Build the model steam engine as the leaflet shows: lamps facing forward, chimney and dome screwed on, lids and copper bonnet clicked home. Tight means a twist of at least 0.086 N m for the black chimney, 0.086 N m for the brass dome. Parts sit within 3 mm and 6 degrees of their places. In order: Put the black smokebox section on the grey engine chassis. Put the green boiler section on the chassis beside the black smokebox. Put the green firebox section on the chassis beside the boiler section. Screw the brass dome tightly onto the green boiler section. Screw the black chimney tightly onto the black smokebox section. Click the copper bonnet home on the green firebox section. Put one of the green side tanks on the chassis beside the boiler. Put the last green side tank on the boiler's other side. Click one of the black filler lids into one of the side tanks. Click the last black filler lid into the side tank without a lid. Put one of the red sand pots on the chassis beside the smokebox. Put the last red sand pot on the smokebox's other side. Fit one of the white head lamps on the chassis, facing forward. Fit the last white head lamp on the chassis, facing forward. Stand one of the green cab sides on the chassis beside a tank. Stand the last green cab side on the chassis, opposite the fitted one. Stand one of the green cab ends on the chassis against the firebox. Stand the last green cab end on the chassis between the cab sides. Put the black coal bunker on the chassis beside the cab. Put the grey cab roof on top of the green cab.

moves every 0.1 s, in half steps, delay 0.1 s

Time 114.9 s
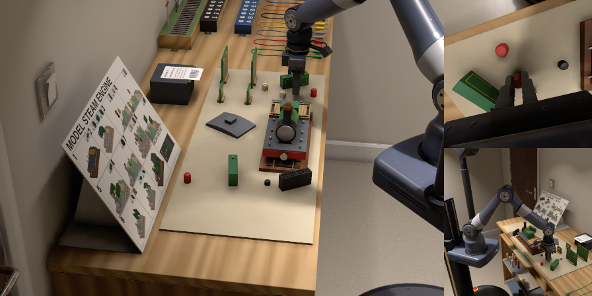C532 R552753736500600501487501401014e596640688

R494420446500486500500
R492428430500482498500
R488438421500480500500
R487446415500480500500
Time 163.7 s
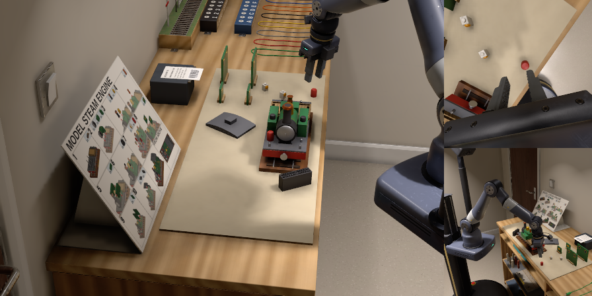C532 R564745734491599512579500562032e606636669

R503524506
hold
R502498498
hold
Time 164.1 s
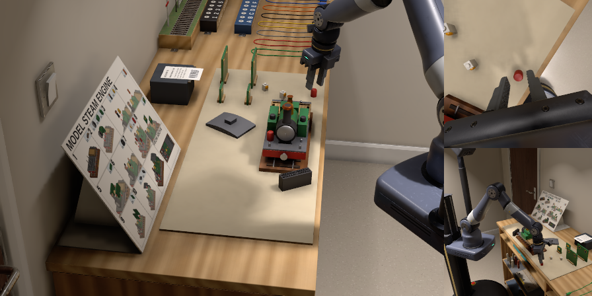C532 R565751737491599514580499560032e605639673

hold
hold
R502514500
R502528500
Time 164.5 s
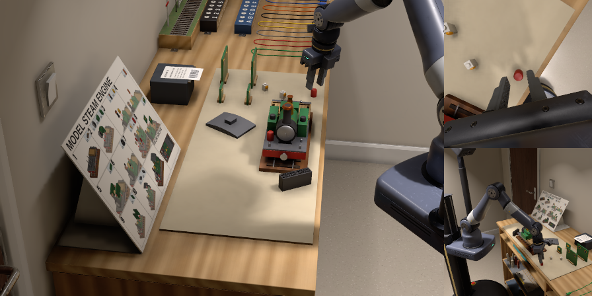C532 R565751736491599514580499560032e605639673

R502524500
R502510498
R502502498
hold
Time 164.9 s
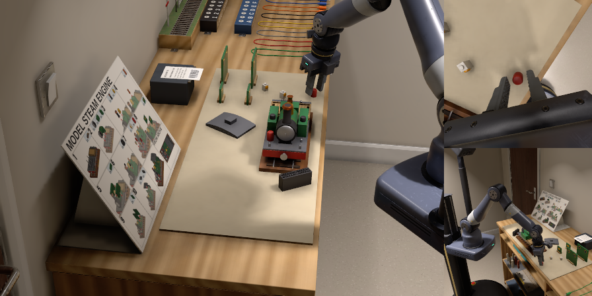C532 R565756736491599514580499560032e603642674

hold
R502498500500500500468
hold
hold
hold
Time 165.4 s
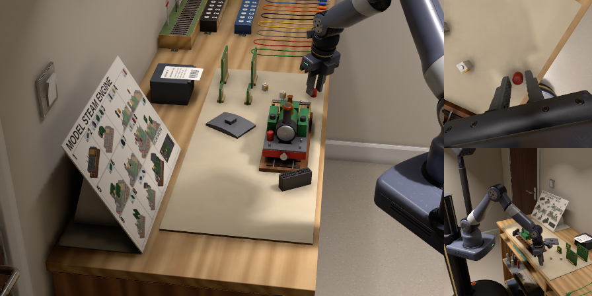C532 R565756736491599514580499560022e603642674

hold
hold
R502494498
R501474494500498502500
R497450484500496502500
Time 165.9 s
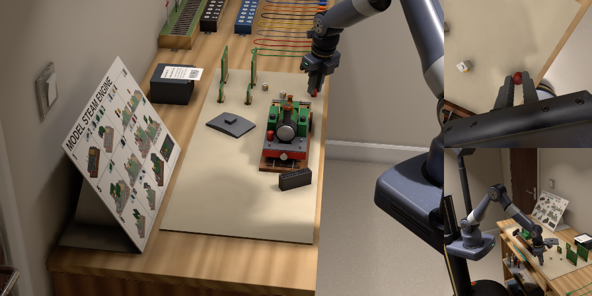C532 R565755736491599514580499560017e604640673

R493434463500490500500
R489430437500484500500
R486434421500480500500
R486442413498478500500
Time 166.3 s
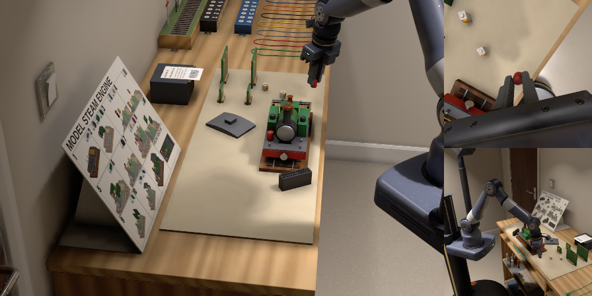C532 R564743729489598514576499566017e607633665

R484450409498476500500
R483456406498476500500
R483462406498476498500
R483464404500474500500
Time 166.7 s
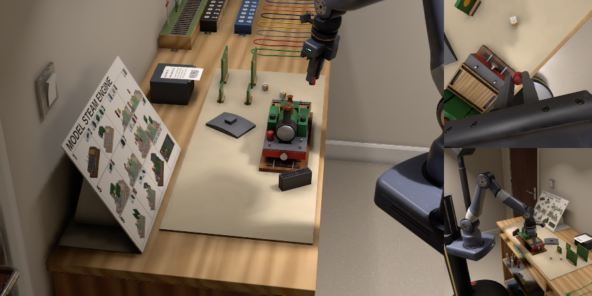C532 R560732710487598512563499577017e611624651

R483468404500474500500
R482470400498474500500
R482476402498474500500
R482482402498472500500
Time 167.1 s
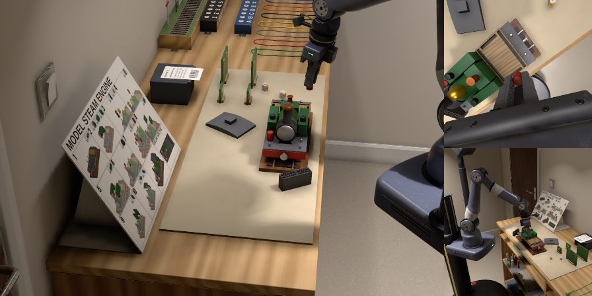C532 R555724685485599509545499589017e617618635

R482490400498472500500
R482498400498474500500
R482512402500474500500
R483526407500476500500
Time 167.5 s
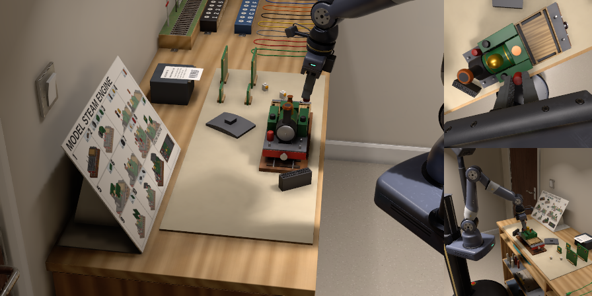C532 R551723664484599505526499597017e620616627

R488548431498482500500
R493562461498490500500
R497558482
R501542496
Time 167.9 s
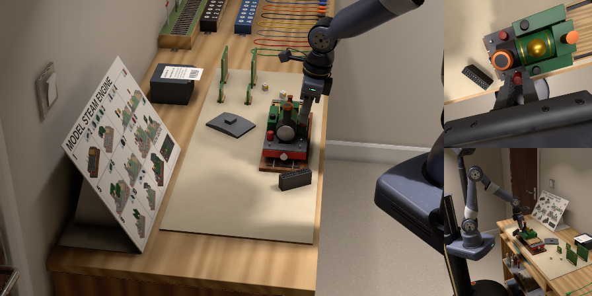C532 R548732651484599503515499599017e616617627

R502524502
hold
hold
R502498500
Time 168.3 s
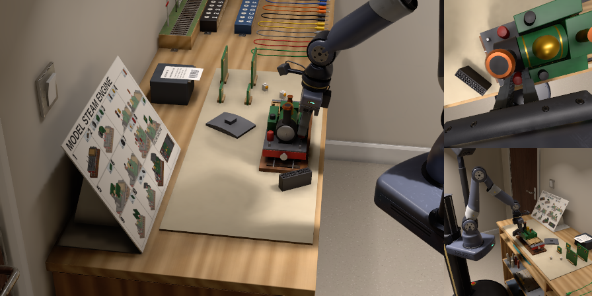C532 R548738651483599503515499599017e611619629

hold
R502502498498498500500
R502506498
R502508500498500502500
R502508500
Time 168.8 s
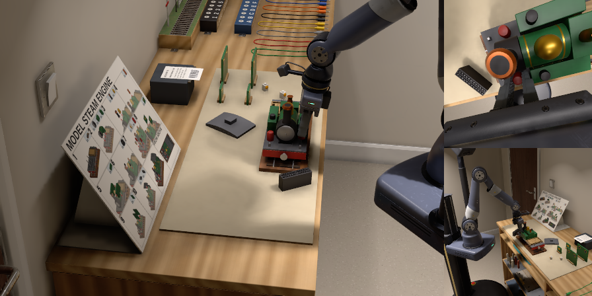C532 R548739650483598502514500599017e611619629

R502508500
R502508500
R502508500
R502508502
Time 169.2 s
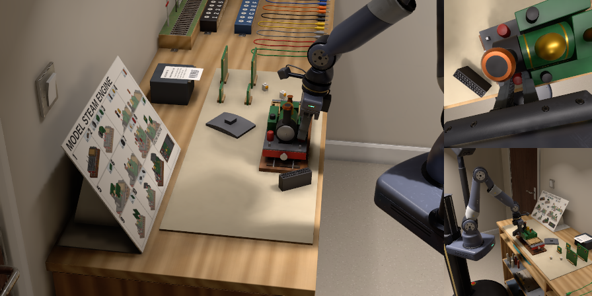C532 R548741650482598502514501599017e610619629

hold
hold
hold
R502500500500500500510
R502500500500500500504
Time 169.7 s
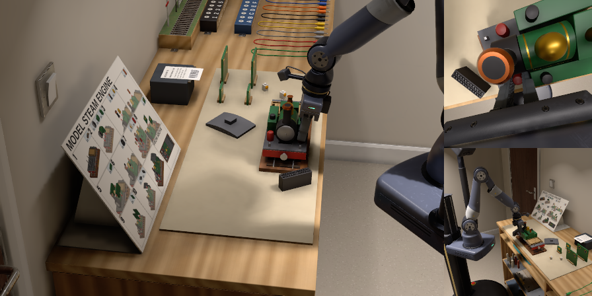C532 R548742650482598502514501599017e609619630

hold
hold
R502486500
R502466500
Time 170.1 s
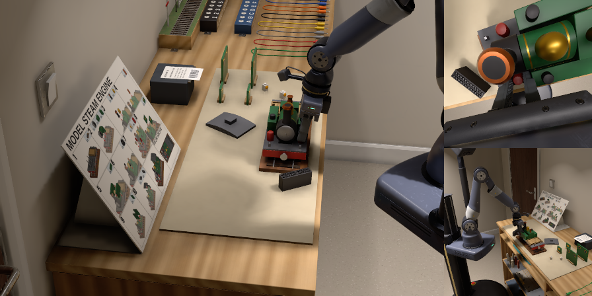C532 R548742650483598502514501599021e609619630

R502442500
R500424500
R500418510500502500500
R501420528500506500500
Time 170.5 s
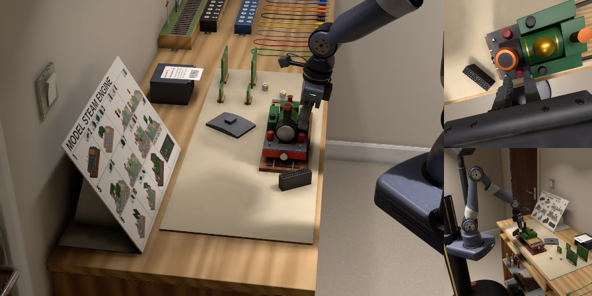C532 R548731650482598502514501599021e617617627

R498434555500512502503
R493458585501518504500
R493484605501520504500
R492500615503522504500
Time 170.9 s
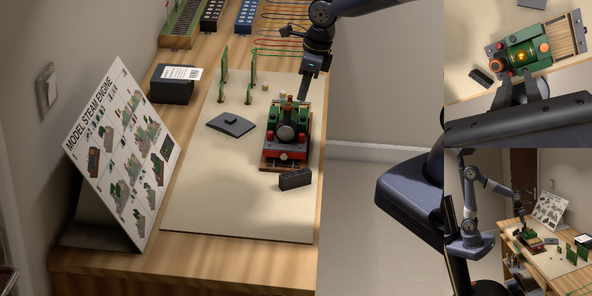C532 R547717661481598504522501597024e622616627

R494514611503524504500
R492522613503524504500
R492530611505524503504
R493536609505522505500
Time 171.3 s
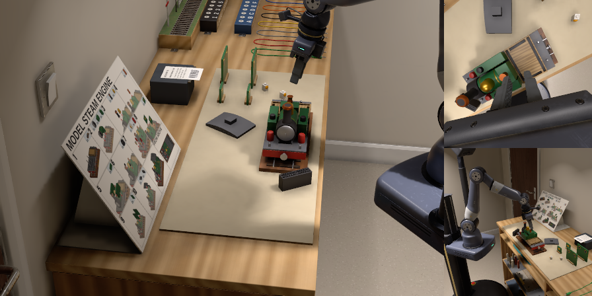C532 R546719686480598508539501592024e615619637

R494540603503522506500
R494546605505522503500
R494552601505522503500
R493558599505522503500
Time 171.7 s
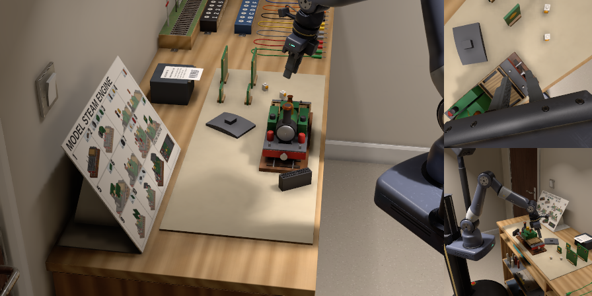C532 R544728709479597513553500585028e606626650

R496564590505520503500
R496570578505516503500
R497570560503512504500
R498558535502508502500
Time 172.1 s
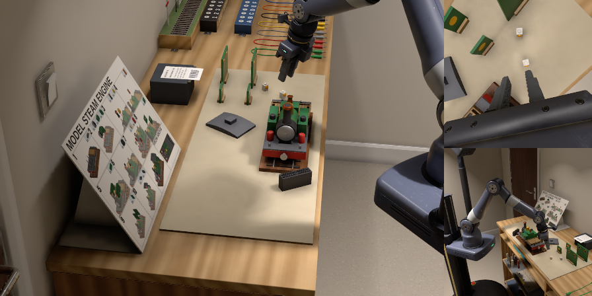C532 R543741729479596519565499576028e599637665

R501538514
R500514502
hold
hold
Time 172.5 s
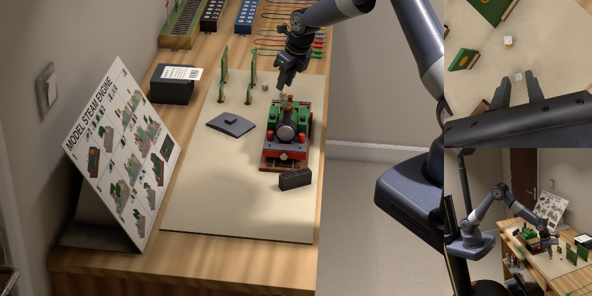C532 R542750734479596520568499574028e596642670

hold
R502510498
R502522498500498500500
R502526500
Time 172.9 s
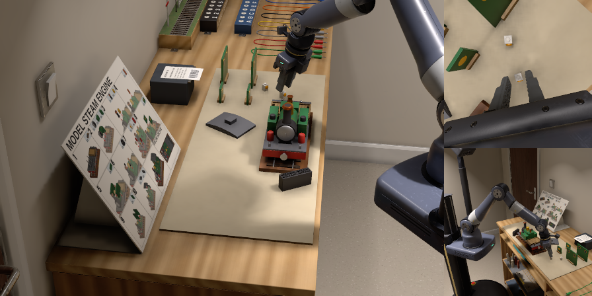C532 R542752734479596520568499574028e596643670

R502524500
R502516500
R502508498500500500472
hold
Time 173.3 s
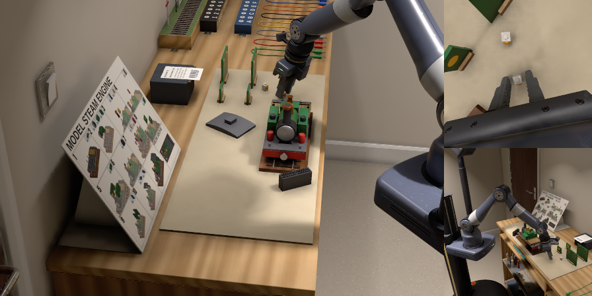C532 R542757734479596520567499574027e594645672

hold
hold
R502494500
R502470498
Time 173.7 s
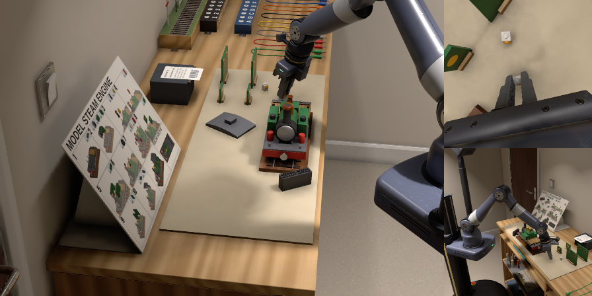C532 R542757734480596520567499574013e594645672

R501440494500502502500
R499412472500508502500
R495398448500514500500
R489398427500522498500
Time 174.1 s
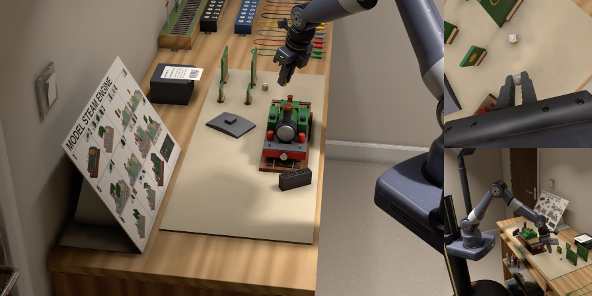C532 R542743730479596521570499571013e598639667

R486408413498528498500
R487420405498530500500
R486428399498532500500
R484432389500534500500
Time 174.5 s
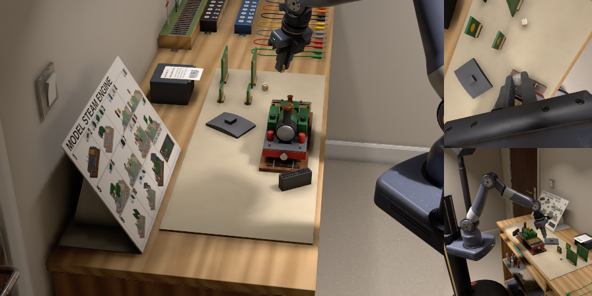C532 R538723711484596525583499555013e603627650

R486440387500536500500
R485450383498536500500
R483460383498536500500
R482470377498538498500
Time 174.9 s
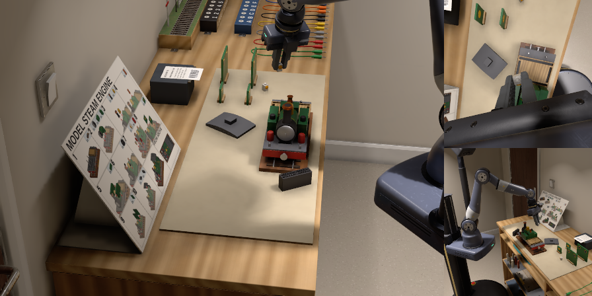C532 R534710683492595529596500528013e608620633

R484484375498540498500
R484506379500540500500
R483530383500536500500
R486562401498530500500
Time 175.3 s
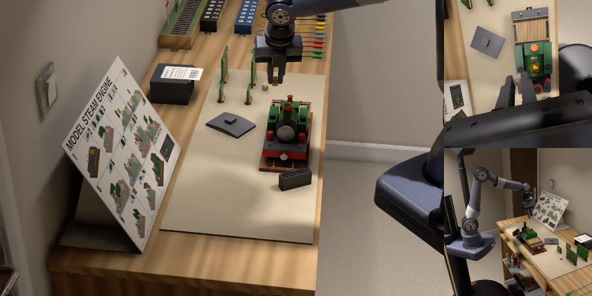C532 R530711656501595531600500499013e605620625

R491590426498524500500
R496602458498514500500
R498604480498508500500
R501582494
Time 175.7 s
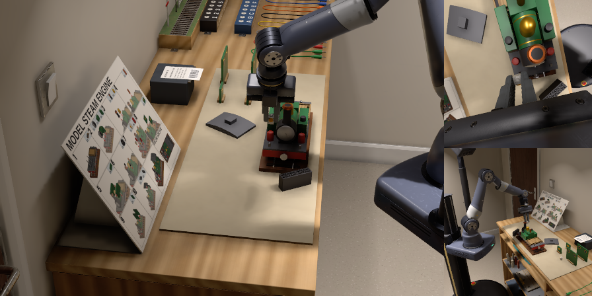C532 R528729646505595530599499487013e596624622

R502556500
R502526500
hold
hold
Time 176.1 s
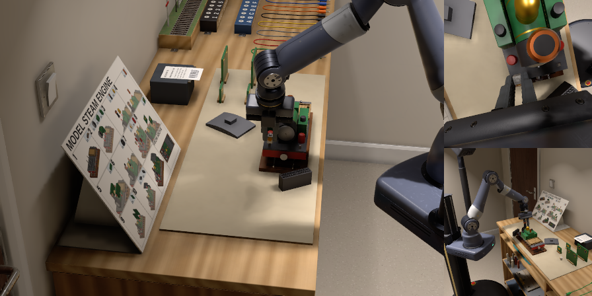C532 R528739645504596529599500486013e589628623

hold
R502500502
R501502506
R501506506502500500500
R500508502
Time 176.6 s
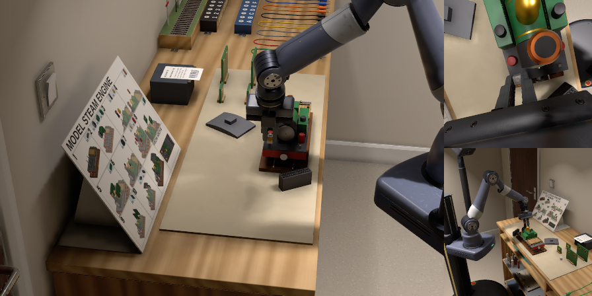C532 R528740646505595530599500486013e588629623

R500506500
R502506502
R502508502
R502508500
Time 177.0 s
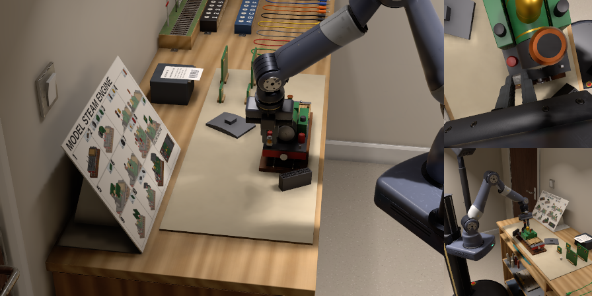C532 R528742646505595530599500486013e587629623

R502506500
hold
hold
R502500502500500500510
R502500502500500500505
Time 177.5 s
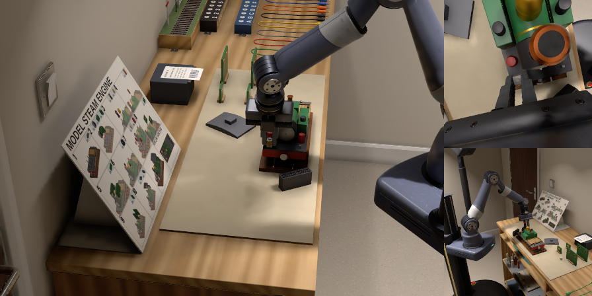C532 R528743646504595530599500486013e587630623

hold
hold
R502486500
R502464500
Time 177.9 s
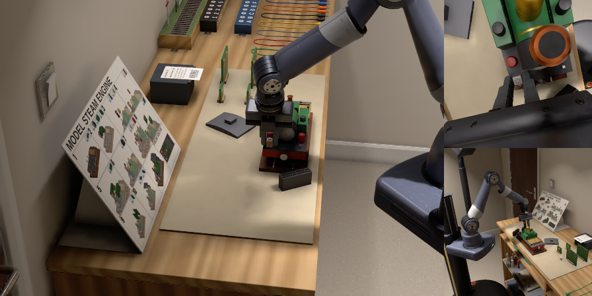C532 R528743646505595530599500486018e587630623

R502440500
R502422502
R502410510498498500500
R502402524498494500500
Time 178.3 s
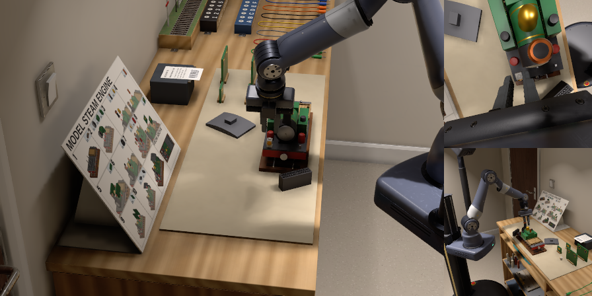C532 R528731646504595530599500486018e593626622

R501402551500490500500
R502416581500484500500
R502442603500478500503
R503468619500474500500
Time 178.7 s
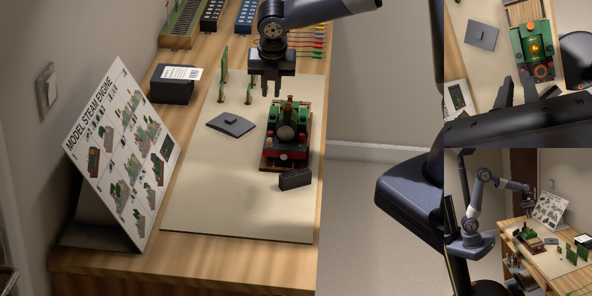C532 R528710659501596529600500496019e604621627

R503490628502472500503
R504510625502474500500
R504524625502474502500
R505532627500474502500
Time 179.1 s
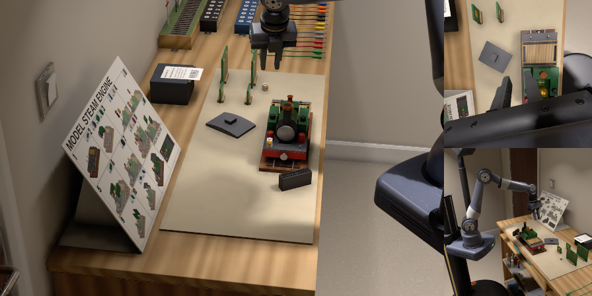C532 R528708683497596529599499514024e603622634

R503540619500474500504
R503550619502474500500
R502554613502476502500
R504560611502476502500
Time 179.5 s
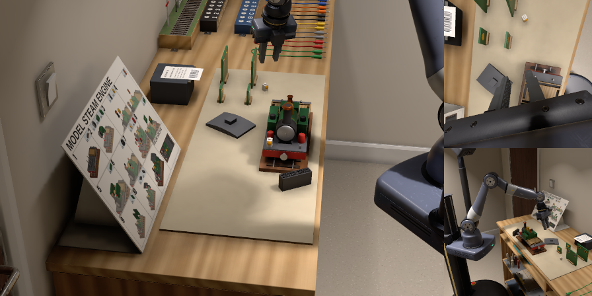C532 R529717710491596527594499533028e597629648

R502568603502476500500
R502576599502478500500
R502582589500482502500
R503586575500484502500
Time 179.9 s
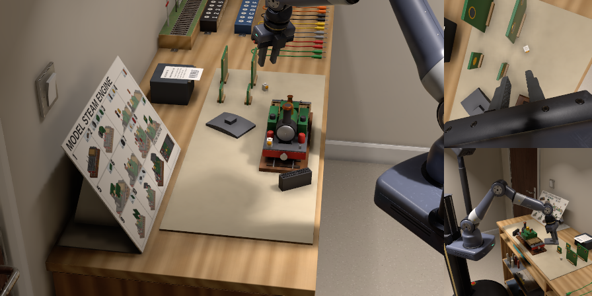C532 R529732733487596526587499549028e592641664

R503580552502488502500
R500560524502494502500
R501538508
R500514500
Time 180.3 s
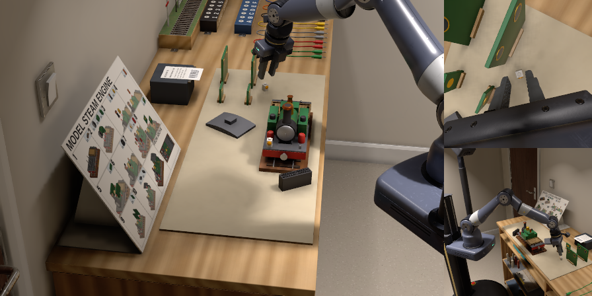C532 R530749745484596524582499557028e588653675

R502502498500500500500
hold
hold
R502510500
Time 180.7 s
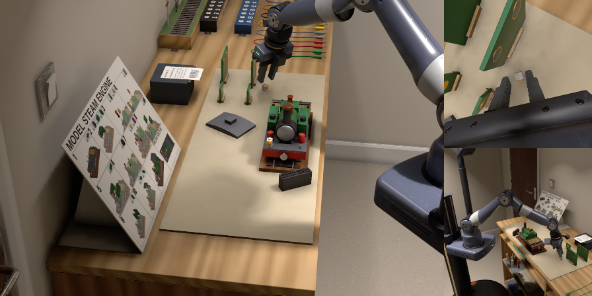C532 R530750746484596525582499557028e588654675

R502522500
R502526500
R502522500
R502516500
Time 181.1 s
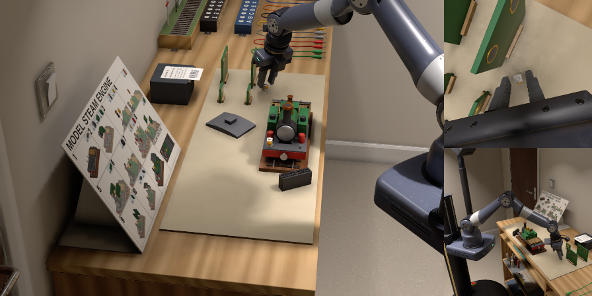C532 R530755746484596525582499557028e587656676

R502508500500500500472
hold
hold
hold
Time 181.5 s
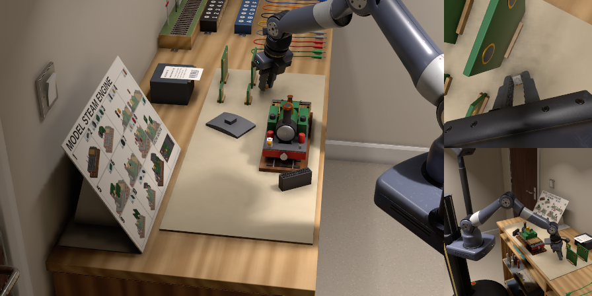C532 R530757746484596524582499557014e587657677

hold
hold
R502494500
R502470498
R503440493
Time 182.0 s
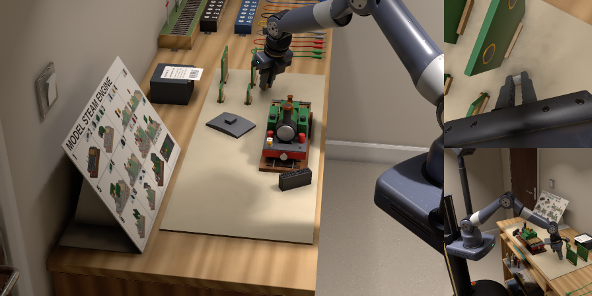C532 R530756746484596524582499557013e587657677

R507414470500506500500
R511402447500512500500
R515404424500516500500
R516414408498518500500
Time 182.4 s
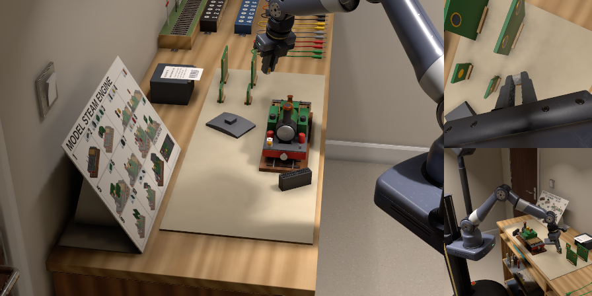C532 R531737738485595526586499552013e591646669

R518426397498520498500
R521434391500522498500
R522442386500524498500
R521446382498524500500
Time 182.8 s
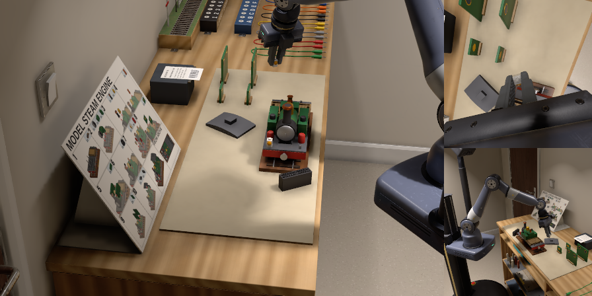C532 R535720712490595529594499535013e600627648

R521454382498524500500
R523460378498526498500
R522468376498526498500
R523474378498526500500
